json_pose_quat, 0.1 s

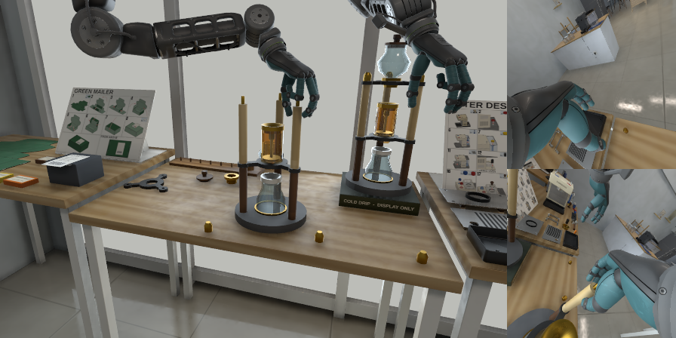R 248 143 1044, 7 1 -100, 94 34 7, 34, tips 15 22 124, 24 71 126, 6 71 125, -10 40 64. L 449 327 1074, 0 -1 -100, -100 1 0, 69, tips 15 -5 125, 24 -89 126, 6 -89 125, -10 -40 66. Base. Camera 859 -290 1146, -84 44 -32, 46 89 1
{"right": {"position": [0.248, 0.143, 1.044], "rotation": [0.024, 0.572, 0.820, 0.024], "gripper": 0.034, "thumb": [0.015, 0.022, 0.124], "index": [0.024, 0.071, 0.126], "middle": [0.006, 0.071, 0.125], "ring": [-0.010, 0.040, 0.064]}, "left": {"position": [0.449, 0.327, 1.074], "rotation": [0.003, 0.705, -0.709, 0.002], "gripper": 0.069, "thumb": [0.015, -0.005, 0.125], "index": [0.024, -0.089, 0.126], "middle": [0.006, -0.089, 0.125], "ring": [-0.010, -0.040, 0.066]}, "base": [0.000, 0.000, 0.000]}

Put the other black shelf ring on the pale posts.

{"right": {"position": [0.248, 0.143, 1.048], "gripper": 0.033, "thumb": [0.015, 0.023, 0.124], "ring": [-0.010, 0.040, 0.066]}, "left": {"position": [0.450, 0.327, 1.074], "index": [0.024, -0.090, 0.126]}}
